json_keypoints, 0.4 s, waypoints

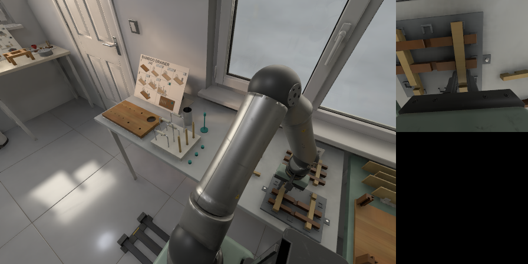R -133 -422 29, 0 0 -100, 100 -1 0, 19. Base. Camera -23 82 729, 39 -60 -70, -84 -54 0
{"arm": {"points": [-133.8, -422.2, 149.2, -153.0, -421.6, 29.2, -114.0, -422.0, 29.3]}, "base": [0.0, 0.0, 0.000]}

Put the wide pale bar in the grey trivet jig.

{"arm": {"points": [-133.7, -422.2, 144.4, -158.9, -421.6, 24.3, -107.9, -422.1, 24.4]}, "base": [-0.2, 0.0, 0.000]}
